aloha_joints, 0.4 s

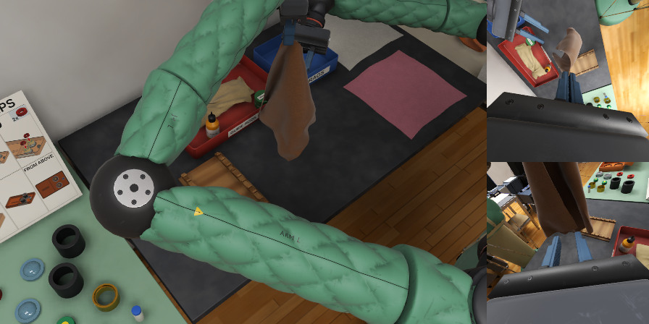R joints 73 34 -69 96 136 -74 -68, 720 34 238, -51 76 -41, 83 55 0, 28. L joints 111 41 -84 110 112 -103 -56, 667 123 433, 0 0 -100, -79 61 0, 2. Torso joints 669. Base. Camera 106 683 1091, 46 -37 -81, -62 -78 0
[1.943, 0.720, -1.460, 1.915, 1.956, -1.799, -0.974, 0.02, 1.269, 0.597, -1.199, 1.674, 2.379, -1.294, -1.193, 0.25, 0.669, 0.000, 0.000, 0.000]

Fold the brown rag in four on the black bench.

[1.943, 0.720, -1.460, 1.914, 1.956, -1.799, -0.975, 0.00, 1.280, 0.555, -1.201, 1.622, 2.387, -1.385, -1.241, 0.25, 0.669, 0.000, 0.000, 0.000]
